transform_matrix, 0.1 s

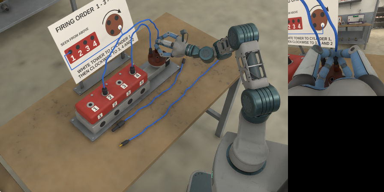R 556 -489 181, 98 -21 -8, -19 -63 -75, 12, tips 0 -13 152, 11 0 152, 0 19 156, -21 0 156. Base. Camera 274 655 1214, 19 -59 -78, -96 -28 -2
matrix: -0.106 -0.193 0.975 0.556 -0.749 -0.630 -0.206 -0.489 0.654 -0.753 -0.077 0.181; gripper: 0.012; thumb: 0.000 -0.013 0.152; index: 0.011 0.000 0.152; middle: 0.000 0.019 0.156; ring: -0.021 0.000 0.156
base: 0.000 0.000 0.000

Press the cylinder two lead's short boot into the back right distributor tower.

matrix: -0.108 -0.190 0.976 0.556 -0.749 -0.629 -0.206 -0.489 0.653 -0.753 -0.074 0.176; gripper: 0.000; thumb: 0.000 0.003 0.142; index: -0.015 0.000 0.132; middle: 0.000 -0.018 0.130; ring: 0.016 0.000 0.130
